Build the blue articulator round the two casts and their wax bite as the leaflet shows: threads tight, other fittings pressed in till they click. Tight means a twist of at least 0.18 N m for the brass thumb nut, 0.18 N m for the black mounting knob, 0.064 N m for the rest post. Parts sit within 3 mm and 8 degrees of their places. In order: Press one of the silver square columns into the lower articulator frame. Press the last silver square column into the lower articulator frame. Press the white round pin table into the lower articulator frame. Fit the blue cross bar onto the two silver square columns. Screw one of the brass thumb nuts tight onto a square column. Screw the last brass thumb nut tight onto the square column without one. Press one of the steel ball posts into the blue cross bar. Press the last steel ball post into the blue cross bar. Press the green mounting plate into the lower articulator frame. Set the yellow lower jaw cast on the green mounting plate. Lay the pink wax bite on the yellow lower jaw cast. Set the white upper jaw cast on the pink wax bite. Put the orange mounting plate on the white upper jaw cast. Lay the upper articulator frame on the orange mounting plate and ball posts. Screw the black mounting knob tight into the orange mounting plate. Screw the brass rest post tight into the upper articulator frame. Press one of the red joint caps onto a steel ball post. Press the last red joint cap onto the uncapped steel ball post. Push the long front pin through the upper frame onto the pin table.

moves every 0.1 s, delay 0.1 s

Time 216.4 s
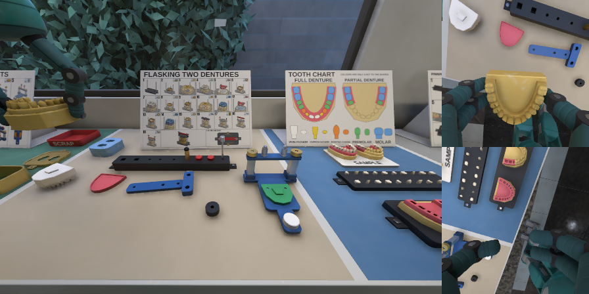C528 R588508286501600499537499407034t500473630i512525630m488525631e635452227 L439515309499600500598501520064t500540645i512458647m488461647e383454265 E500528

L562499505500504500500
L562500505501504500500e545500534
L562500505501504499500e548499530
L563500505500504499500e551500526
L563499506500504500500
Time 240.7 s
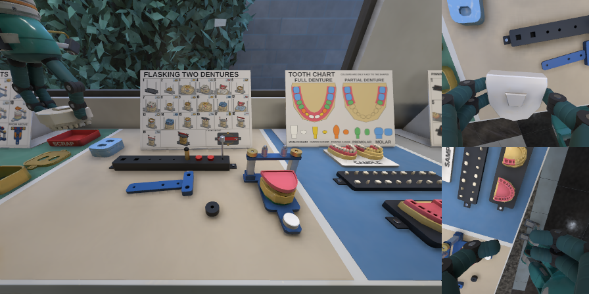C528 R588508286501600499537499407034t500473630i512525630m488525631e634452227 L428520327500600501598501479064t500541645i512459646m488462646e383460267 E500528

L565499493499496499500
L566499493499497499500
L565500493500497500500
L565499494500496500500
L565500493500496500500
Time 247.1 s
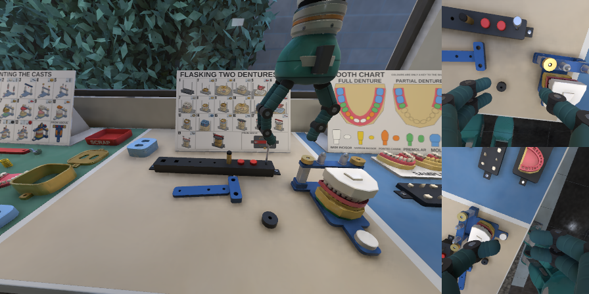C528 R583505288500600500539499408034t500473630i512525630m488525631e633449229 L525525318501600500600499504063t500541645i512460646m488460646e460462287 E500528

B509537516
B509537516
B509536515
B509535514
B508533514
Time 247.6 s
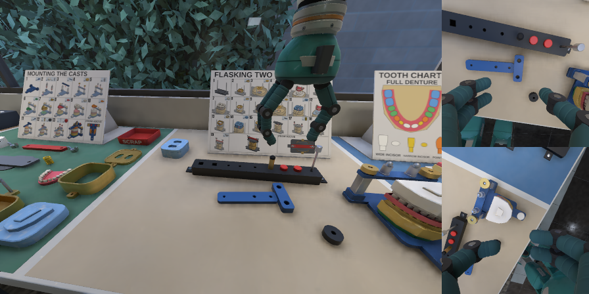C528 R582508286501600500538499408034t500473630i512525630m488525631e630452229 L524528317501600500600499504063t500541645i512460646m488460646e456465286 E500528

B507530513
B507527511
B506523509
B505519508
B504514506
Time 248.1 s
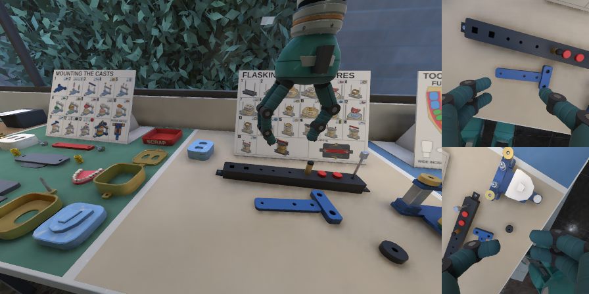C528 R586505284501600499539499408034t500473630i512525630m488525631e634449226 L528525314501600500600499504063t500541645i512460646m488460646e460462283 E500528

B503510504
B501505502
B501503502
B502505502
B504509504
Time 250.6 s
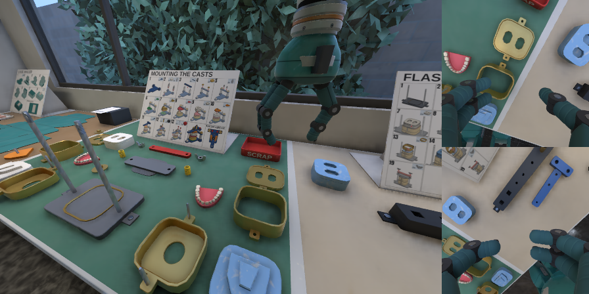C528 R589507284501600499537499407034t500473630i512525630m488525631e636451225 L532527315501600500600499502063t500541645i512460646m488460646e463464285 E500528

B502503501
B505507503
B509513506
B513518509
B516523511
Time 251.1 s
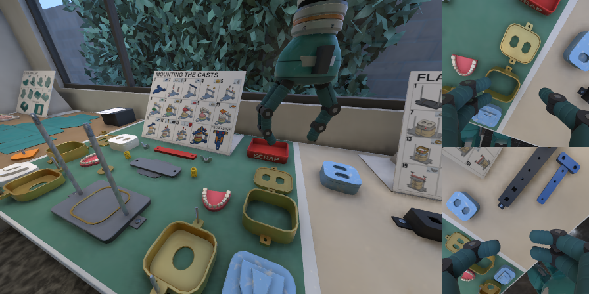C528 R586505286500600500538499408034t500473630i512525630m488525631e635449227 L529525317501600500600499503063t500541645i512460646m488460646e462462286 E500528

B519528513
B521531515
B523533516
B524535517
B525536517
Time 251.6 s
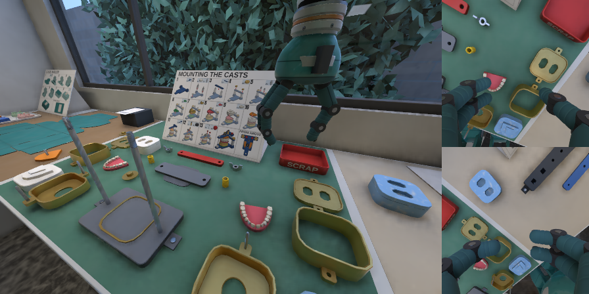C527 R577506291500600499539499408034t500473630i512525630m488525631e627449232 L519525321501600500600499504063t500541645i512460646m488460646e454463289 E500528

B525537518
B525537518
B524535517
B523533516
B521530514
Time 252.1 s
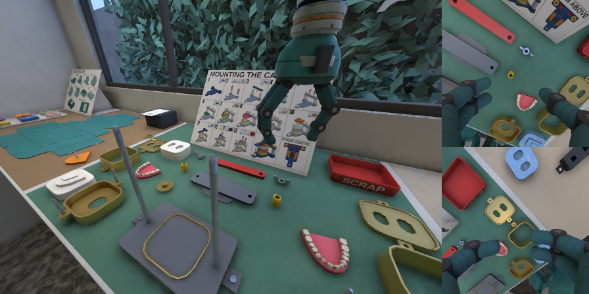C528 R586506286501600499538499408034t500473630i512525630m488525631e633450228 L528526317501600500600499503063t500541645i512460646m488460646e460463286 E500528

B519526513
B516522511
B512518509
B509513506
B505508504
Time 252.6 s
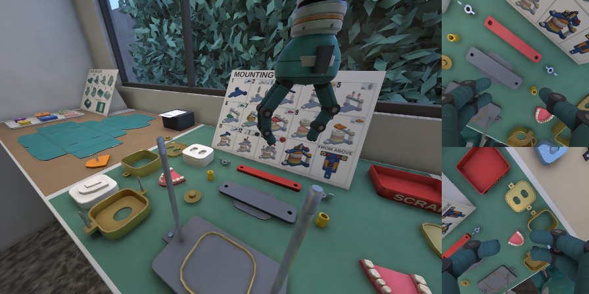C528 R593506287501600499537499407034t500473630i512525630m488525631e640450228 L536526317501600500600499503063t500541645i512460646m488460646e467463287 E500528

hold
hold
hold
hold
hold
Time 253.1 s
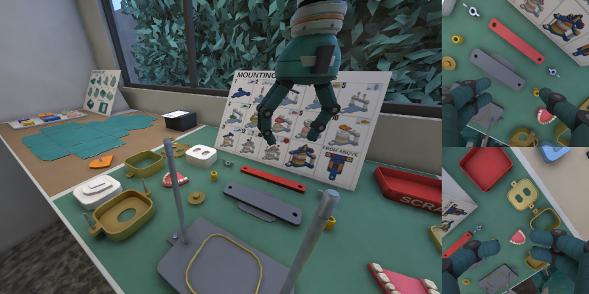C529 R589509288500600500539499408034t500473630i512525630m488525631e637453230 L531529318501600500600499504063t500541645i512460646m488460646e463466287 E500528

hold
hold
hold
L487502503500503500500
L472504508500506500500
L458506511500510500500
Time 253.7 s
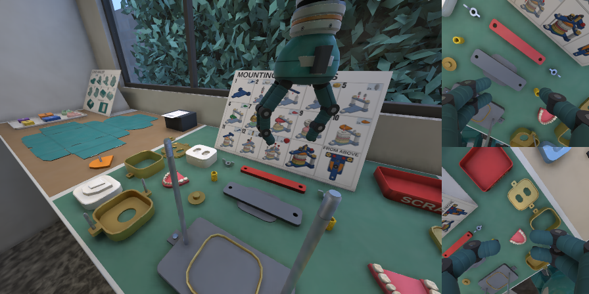C529 R589509288500600500539499408034t500473630i512525630m488525631e637453230 L528529319501600501600499501063t500541645i512460646m488460646e458466288 E500528

L449507513500513500500
L444509515500515500500
L442509516500516500500
L441509516500516501500
L442508516500515501500
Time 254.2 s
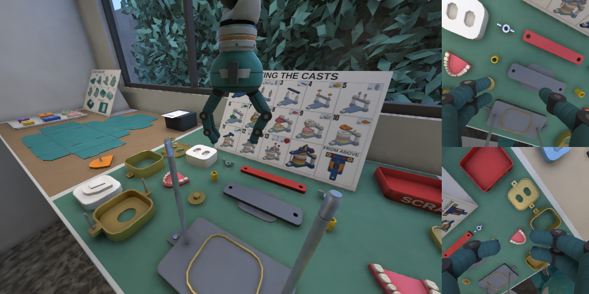C529 R589509288500600500539499408034t500473630i512525630m488525631e637453230 L499534326501600501597499475063t500541645i512460646m488460646e432468289 E500528

L441509516500515500500
L442509515500516500500
L442509515501516501500
L442508516501516501500
L441508517500515501500
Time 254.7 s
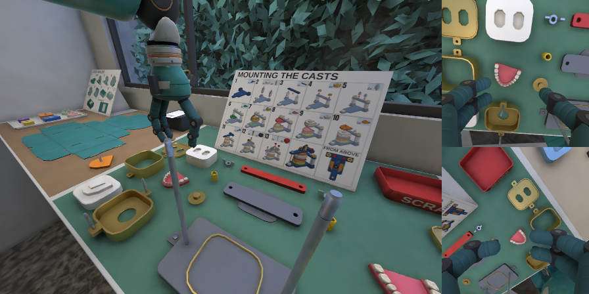C529 R589509288500600500539499408034t500473630i512525630m488525631e637453230 L464539334500600501584501446063t500541645i512460646m488460646e410470283 E500528

L441508516500515500500
L441509516500516500500
L442509516501516501500
L442509516501516501500
L442509516501516501500
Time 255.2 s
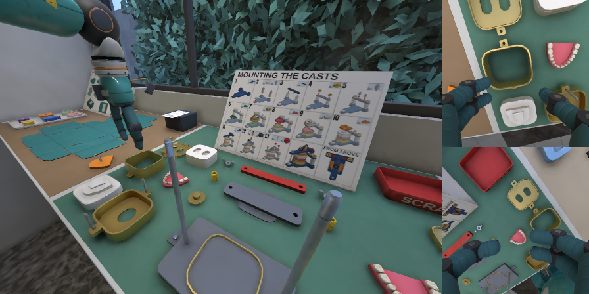C529 R589509288500600500539499408034t500473630i512525630m488525631e637453230 L435543341500600501567501426063t500541645i512460646m488460646e398473276 E500528

L445509515501515501500
L449509514500514501500
L460510512500512500500
L470511508501509500500
L484507504501505501500
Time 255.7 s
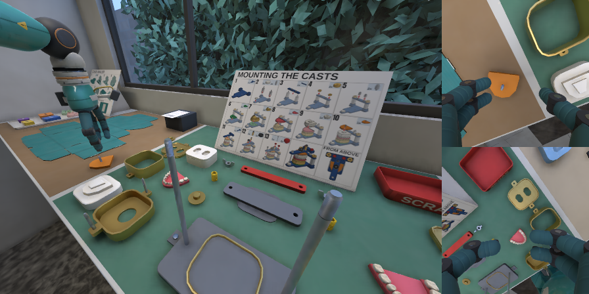C529 R589509288501600500539499408034t500473630i512525630m488525631e637453230 L408548348500600501546501411063t500541645i512460646m488460646e396477275 E500528

L494502502
hold
hold
L499511502
L497522503500501500500
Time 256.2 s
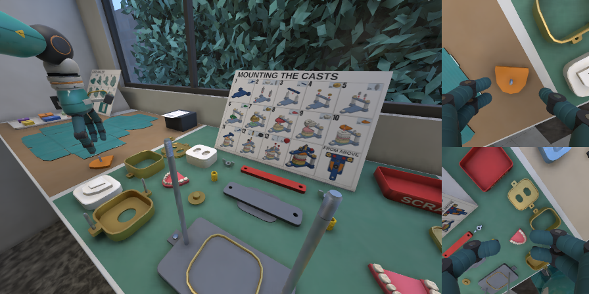C529 R589509288500600500539499408034t500473630i512525630m488525631e637453230 L405550349499600502544502410063t500541645i512460646m488460646e397478275 E500528

L497529503
L497526503500501500500
L499522501
L500515500
L500508500
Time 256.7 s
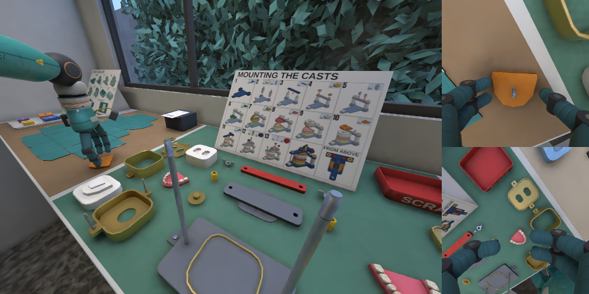C529 R589509288501600500539499408034t500473630i512525630m488525631e637453230 L404563350499600501542501409063t500541645i512460646m488460646e402486277 E500528

hold
hold
Lt500496500i500504500m500504500
Lt500495500i500505500m500505500
Lt500495500m500505500
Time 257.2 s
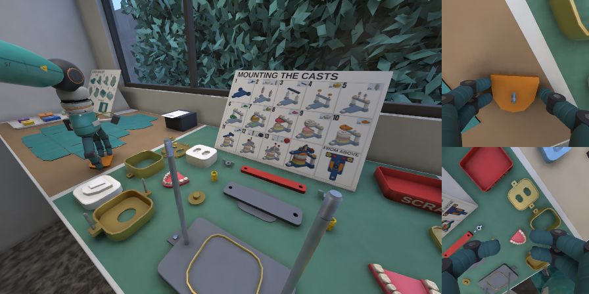C529 R589509288501600500539499408034t500473630i512525630m488525631e637453230 L404564350499600501542501409057t500537645i512463646m488464646e402486277 E500528

Lt500495500i500505500m500505500
Lt500500501i500505500m500505500
Lt500501500i500505500m500505500
Li500505500m500505500
Li500505500m500505500
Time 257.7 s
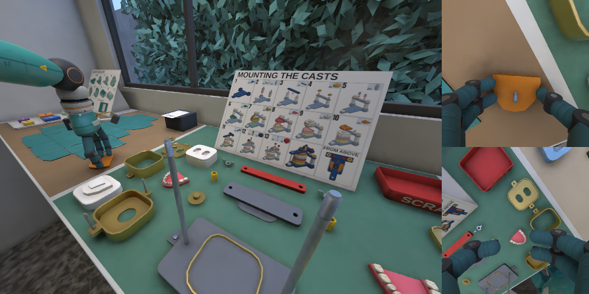C529 R589509288500600500539499408034t500473630i512525630m488525631e637453230 L404564350499600501542501409052t500537646i512467646m488469647e402486277 E500528

Li500505500m500505500
Li500499500m500505500
L500501500500500500500m500505500
Li500501500m500501500
Lt500495499i500505499m500503499
Lt500490499i500508499m500506499
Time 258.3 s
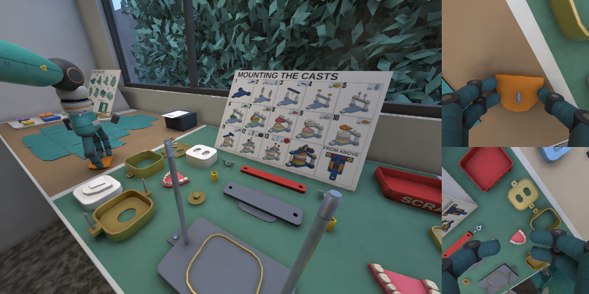C529 R589509288500600500539499408034t500473630i512525630m488525631e637453230 L404564350499600501542502409050t500538645i512469647m488473647e402486277 E500528

Lt500488498i500509498m500508498
L500500500
L500493500
L500482500
L500468500
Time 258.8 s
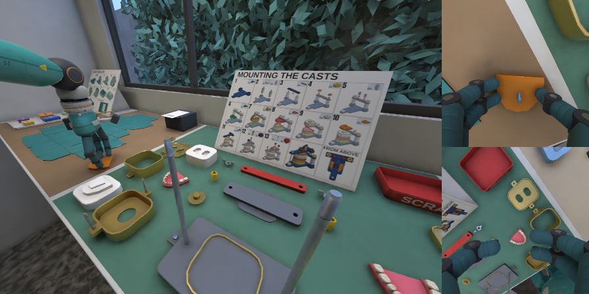C529 R589509288501600499539499408034t500473630i512525630m488525631e637453230 L404562350499600501542501409045t500535645i512471646m488474646e401484277 E500528

L500459499
L500452498
L500448494
L501449483499500499500
L502456471e473470478
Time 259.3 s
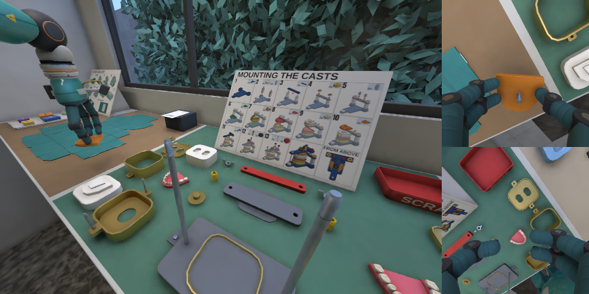C529 R589509288500600500539499408034t500473630i512525630m488525631e637453230 L404538348499600502542502409045t500535645i512471646m488474646e392470272 E500528

L503470460
L504484455
L504495458498500499500
L503498467
L502500481
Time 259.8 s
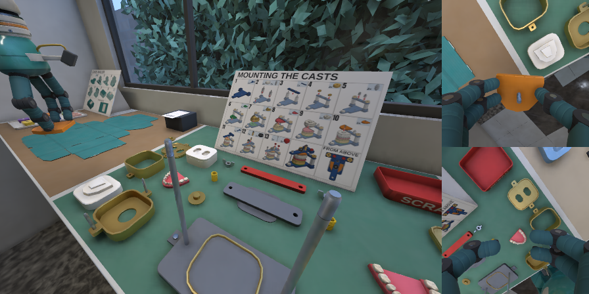C529 R589509288500600500539499408034t500473630i512525630m488525631e637453230 L406526327500600501542501409045t500535645i512471646m488474646e378461257 E500528

hold
hold
hold
hold
hold
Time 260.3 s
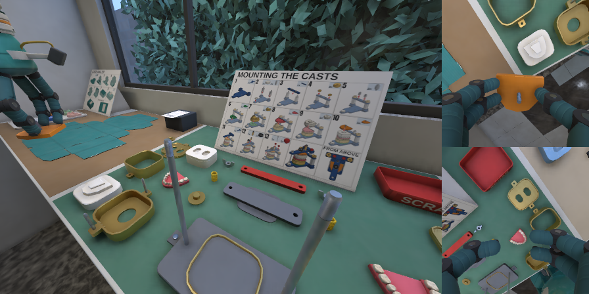C529 R589509288500600500539499408034t500473630i512525630m488525631e637453230 L407526324500600500542500409045t500535645i512471646m488474646e377461256 E500528

B499497497
B496492492
B493486486
B490481480
B488476475
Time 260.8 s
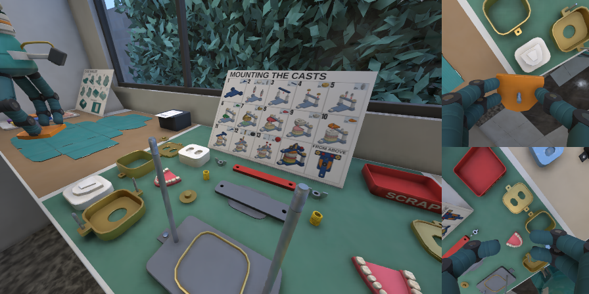C528 R594506282501600499536499407034t500473630i512525630m488525631e640450223 L412524325500600500539500408045t500535645i512471646m488474646e381458257 E500528

B486472471
B484469468
B483467465
B482466463
B482465463
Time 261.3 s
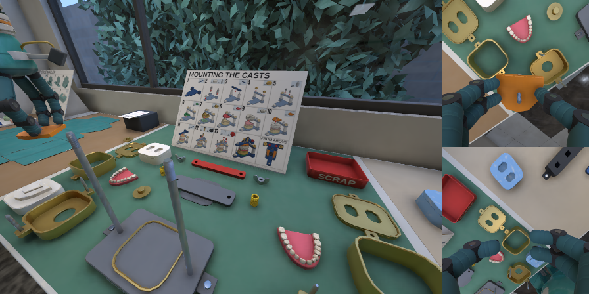C529 R597506275500600500533499406034t500473630i512525630m488525631e639450217 L417523323500600500537500407045t500535645i512471646m488474646e381458256 E500528

B482465463
B482466464
B483468466
B485470469
B487474473
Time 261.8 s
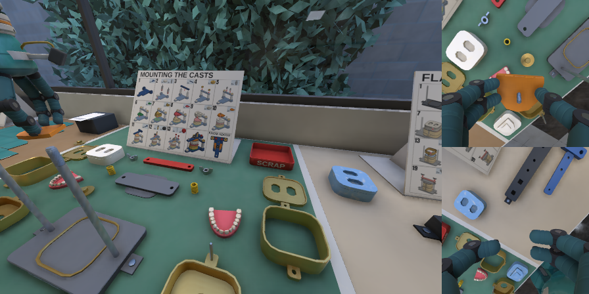C528 R594509283500600500536500407034t500473630i512525630m488525631e640453224 L413526325500600500539500408045t500535645i512471646m488474646e381461258 E500528

B489479477
B492484482
L498501500 B494489488
B497494494
B499497497
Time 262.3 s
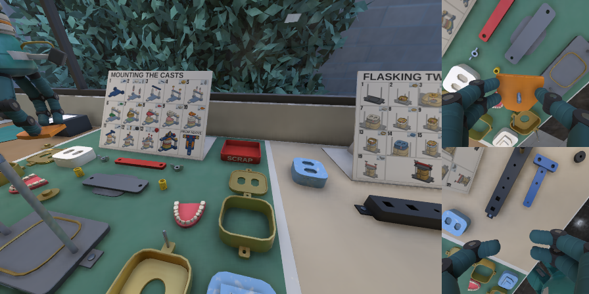C528 R589509283500600500537500407034t500473630i512525630m488525631e636452225 L407525324500600500540500408045t500535645i512471646m488474646e376460256 E500528

B500495496
B499490491
B498484485
B498478480
B497474476
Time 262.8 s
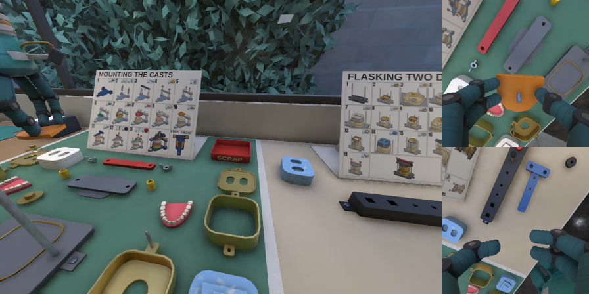C527 R593507284501600500534499406034t500473630i512525630m488525631e637451226 L412525329500600500538500408045t500535645i512471646m488474646e378459261 E500528

B496471473
B496469470
B496466468
B495464467
B495463466
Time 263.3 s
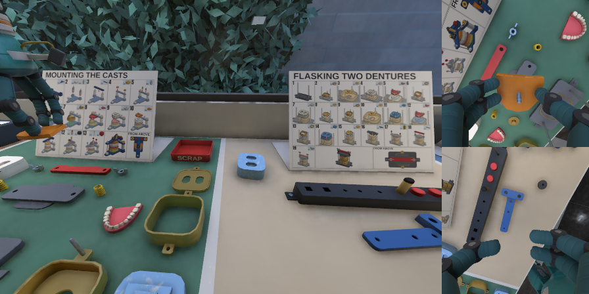C528 R598507278500600500534499406034t500473630i512525630m488525631e640451220 L418525325500600500537500407045t500535645i512471646m488474646e382459257 E500528

B495464465
B495465466
B496466468
B496468470
B496472473
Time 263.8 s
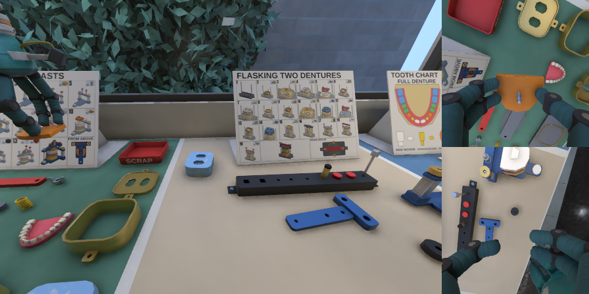C528 R593507281500600500534499406034t500473630i512525630m488525631e636451222 L412525326500600500538500408045t500535645i512471646m488474646e378459258 E500528

B497476477
B498480481
B498484485
B499489490
B500495495
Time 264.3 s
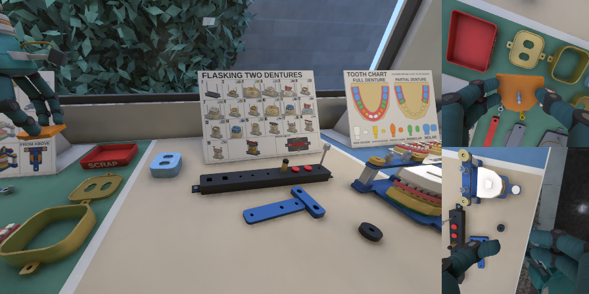C528 R591508282500600500536500407034t500473630i512525630m488525631e637452224 L410525323500600500540500408045t500535645i512471646m488474646e378460256 E500528

B500497497
B501495495
B503489490
B504483484
B505478479
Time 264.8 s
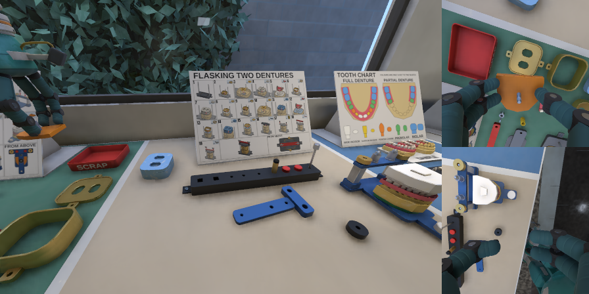C528 R596508282501600500535499406034t500473630i512525630m488525631e640452224 L414526325500600500539500408045t500535645i512471646m488474646e381460257 E500528

B506474475
B507471471
B507468468
B508465466
B508463465
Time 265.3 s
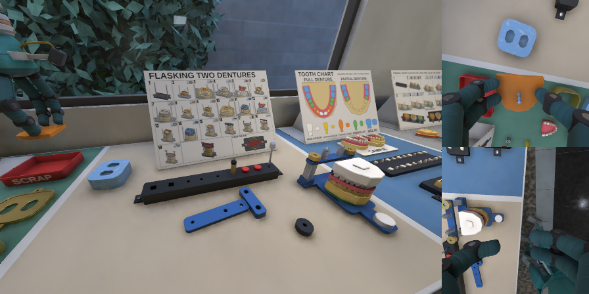C528 R599508281501600500533499406034t500473630i512525630m488525631e641452222 L419525329500600500537500407045t500535645i512471646m488474646e383460261 E500528

B508463464
B508464464
B508465465
B507467468
B507469470
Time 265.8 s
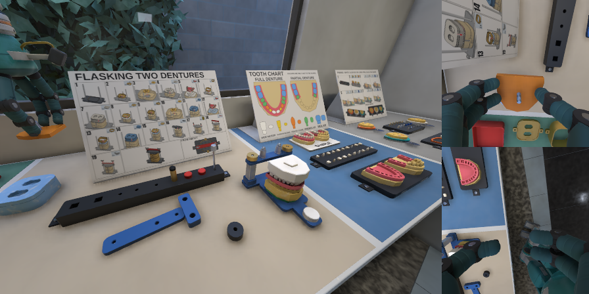C528 R597506282500600500534499406034t500473630i512525630m488525631e640450223 L417523327500600500538500407045t500535645i512471646m488474646e381458259 E500528

B506473473
B505477477
B505481482
B504486487
B502492492
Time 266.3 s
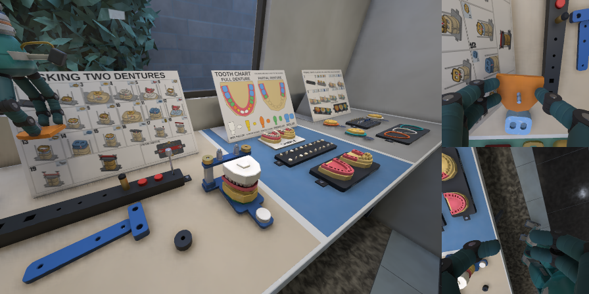C527 R590506284500600500537500407034t500473630i512525630m488525631e637450225 L408523324500600500540500409045t500535645i512471646m488474646e377458256 E500528

hold
hold
hold
hold
hold
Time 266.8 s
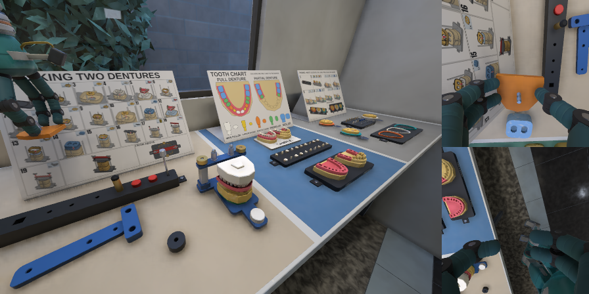C528 R591506283501600500538499407034t500473630i512525630m488525631e638450225 L408524322500600500541500409045t500535645i512471646m488474646e378458254 E500528

hold
hold
L502500500500499500500
L514500499500494500500
L529501497500488500500
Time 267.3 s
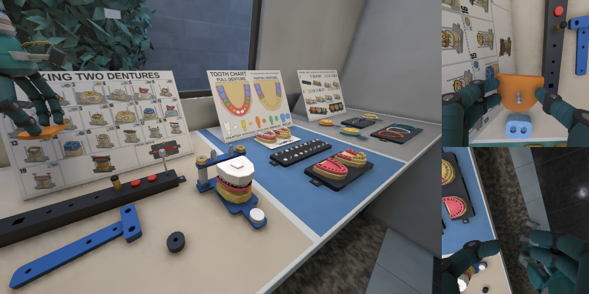C528 R590506283501600500538499407034t500473630i512525630m488525631e638450225 L411524321500600500545500410045t500535645i512471646m488474646e379459254 E500528

L544501495500481500500
L555502494499474500500
L561502494499471500500
L562502494499470501500
L563502493500469501500e531499527
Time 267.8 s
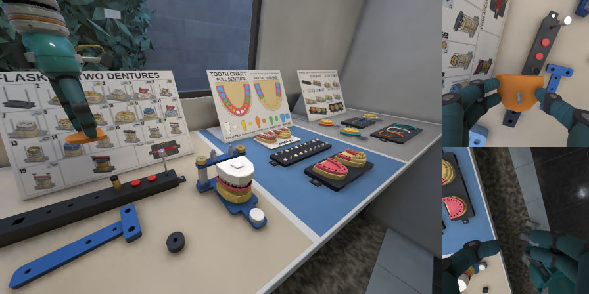C528 R590506283501600500538499407034t500473630i512525630m488525631e638450225 L443525319499600500583501444045t500535645i512471646m488474646e389460265 E500528

L564502493500468500500
L563501493500468500500
L563502493499468500500
L563502494500468500500
L563502494500469500500
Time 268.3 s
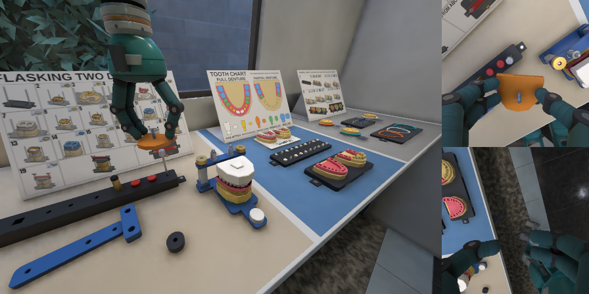C528 R590506283501600500538499407034t500473630i512525630m488525631e638450225 L474526316499600500600501494045t500535645i512471646m488474646e410461279 E500528

L562502493500469500500
L561504493500469500500
L555505494501472500500
L545508496501477500500
L529513497500485500500
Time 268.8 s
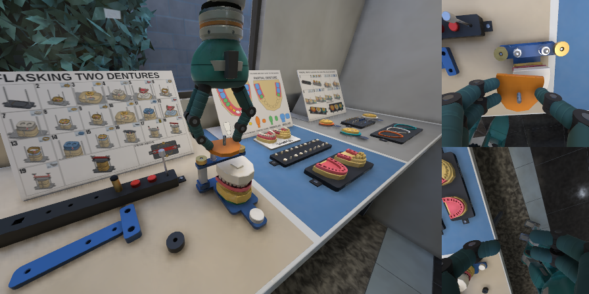C528 R590506283501600500538499407034t500473630i512525630m488525631e637450225 L505528313498600500589501545045t500535645i512471646m488474646e436463286 E500528

L514517498500492500500
L504511500500496500500
L501504500
hold
hold
L499501501501500500500
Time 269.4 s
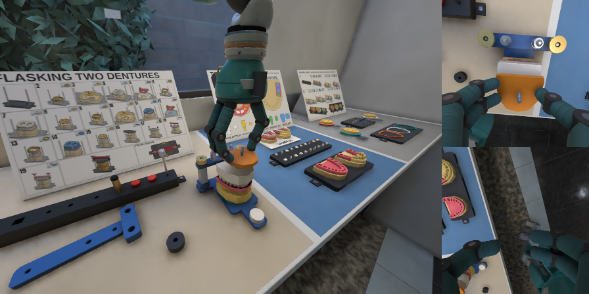C528 R591506283500600500538499407034t500473630i512525630m488525631e638450224 L509533312498600499585502552045t500535645i512471646m488474646e441466286 E500528

L499503501501501500500
L499505501501501500500
L499505501501501501500
L499505502
L499505502501501501500
